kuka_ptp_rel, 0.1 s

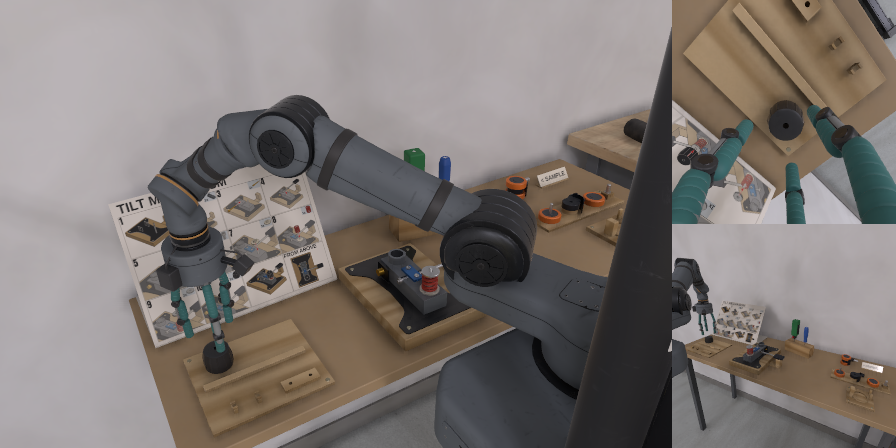R joints -20 -20 60 66 -17 63 -68, 576 351 90, 0 -1 -100, -100 -1 0, 73. Torso joints 827. Base. Camera -222 477 772, 77 -38 -52, -47 -88 -5

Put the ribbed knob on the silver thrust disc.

; hold
